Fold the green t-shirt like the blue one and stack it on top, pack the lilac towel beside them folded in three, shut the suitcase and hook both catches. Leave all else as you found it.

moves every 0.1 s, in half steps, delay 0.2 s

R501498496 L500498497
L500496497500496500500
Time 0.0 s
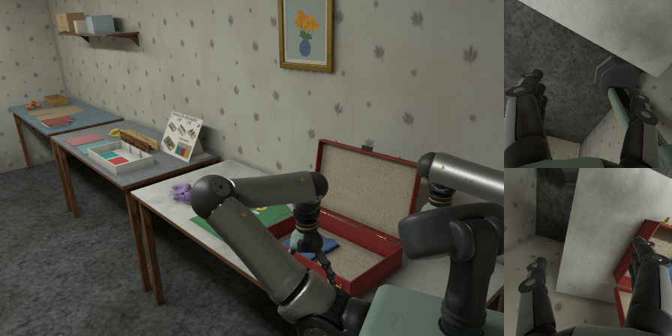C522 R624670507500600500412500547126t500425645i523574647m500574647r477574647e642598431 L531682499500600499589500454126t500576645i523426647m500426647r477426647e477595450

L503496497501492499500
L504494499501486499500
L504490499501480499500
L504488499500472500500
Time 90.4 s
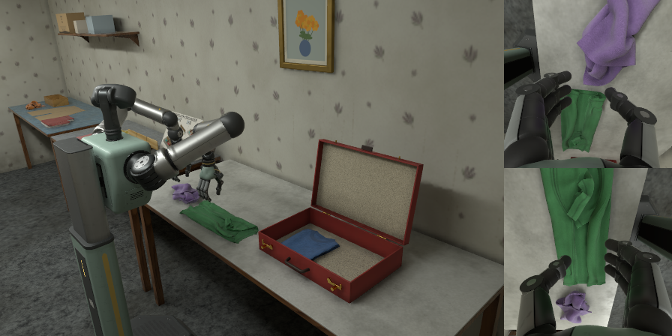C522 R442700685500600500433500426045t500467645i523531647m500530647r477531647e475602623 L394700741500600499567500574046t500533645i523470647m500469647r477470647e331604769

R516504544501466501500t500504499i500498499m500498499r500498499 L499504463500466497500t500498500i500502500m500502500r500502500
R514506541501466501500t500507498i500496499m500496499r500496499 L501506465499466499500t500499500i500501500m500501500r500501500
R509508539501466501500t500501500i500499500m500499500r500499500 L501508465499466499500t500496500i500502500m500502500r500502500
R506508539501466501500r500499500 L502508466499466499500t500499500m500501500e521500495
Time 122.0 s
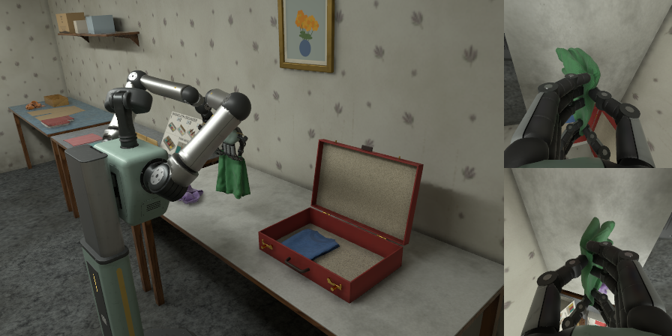C522 R475654683516595526431530434004t500491643i523507645m500513647r477508646e482578592 L456654703527595515567470568004t500510643i523494645m500488647r477491646e366571715

R499498499501506499500 L503498503503506500500
hold
hold
hold
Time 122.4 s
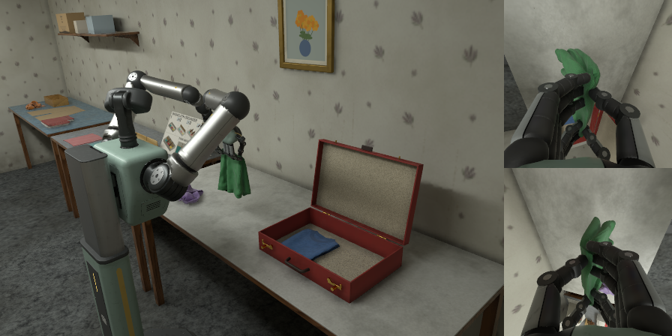C522 R475654683519595526428531438004t500491643i523507645m500513647r477508646e482578593 L457654705528595515571469564004t500510643i523494645m500488647r477492646e366571715

L497498500
hold
B500499500
B500493500
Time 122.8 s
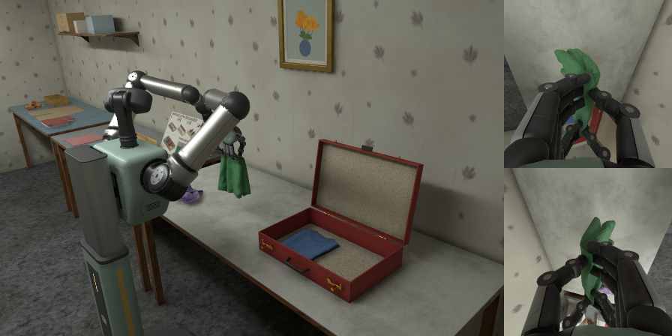C522 R475654683519595526428531438004t500491643i523507645m500513647r477508646e482578593 L457654705528595515571469564004t500510643i523494645m500488647r477492646e366571715

B500483500
L503498494500500500500 B500472500
B500463499
B500455499
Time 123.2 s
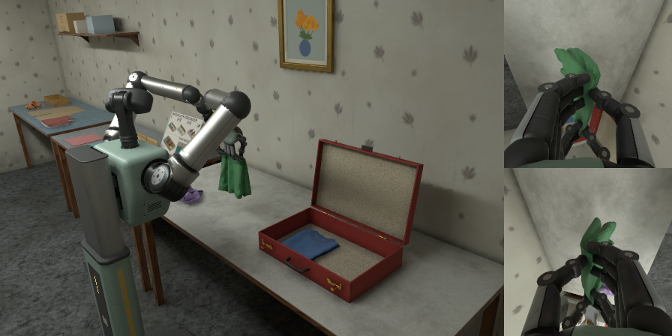C522 R479654679519595525428531438004t500491643i523507645m500513647r477508646e486578588 L460654701529595515570469564004t500510643i523494645m500488647r477492646e370572710

B500447499
B500441499
B499437499
B499434500
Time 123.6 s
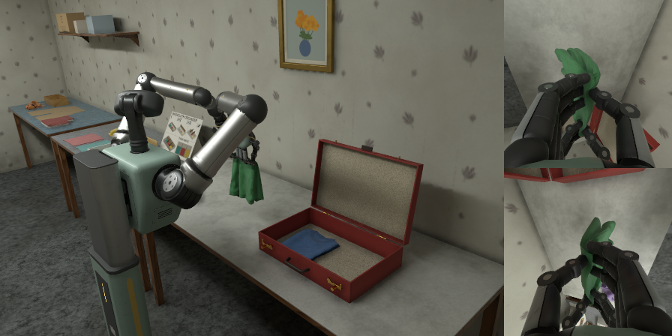C522 R494654662519595526428531438004t500491643i523507645m500513647r477508646e501578571 L476654683528595515571469564004t500510643i523494645m500488647r477492646e385572694

B500433499
B500432499
B500433499
B500437499
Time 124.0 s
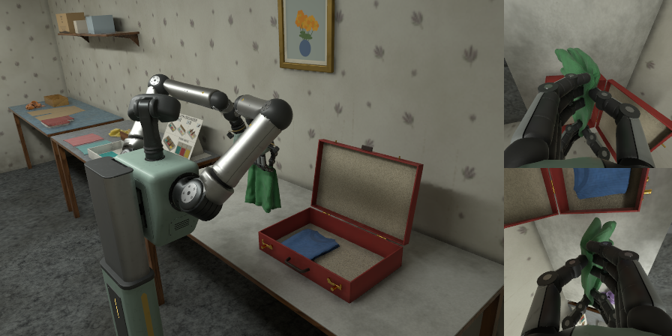C522 R514654639519595526428531438004t500491643i523507645m500513647r477508646e520578549 L496654661529595515571469563004t500510643i523494645m500488647r477492646e405572672

B500441499
B500446500
L493498502 B500453500
B500461499
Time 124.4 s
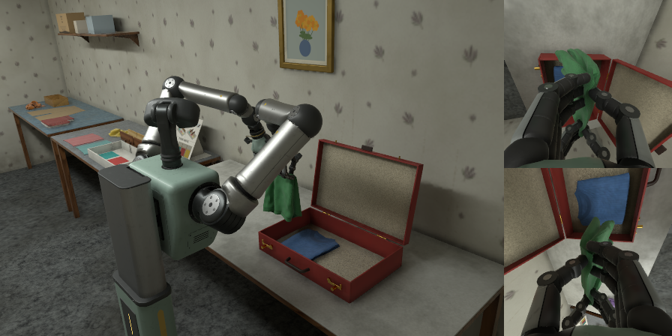C522 R532654619519595526427531439004t500491643i523507645m500513647r477508646e537578529 L514654641528595515571469563004t500510643i523494645m500488647r477492646e422572652

B499470499
B500480500
B500490500
R493498504
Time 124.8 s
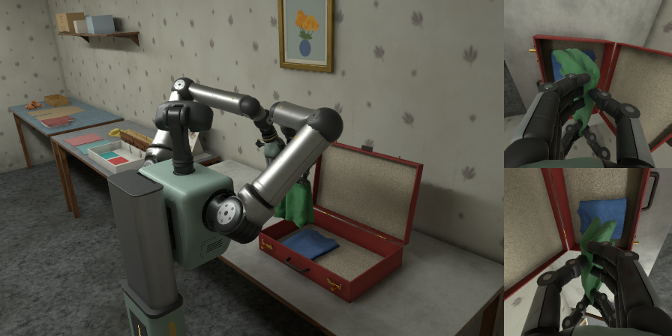C522 R541654608519595526427531439004t500491643i523507645m500513647r477508646e546578519 L523654630528595515571469563004t500510643i523494645m500488647r477492646e431572642

hold
hold
hold
hold
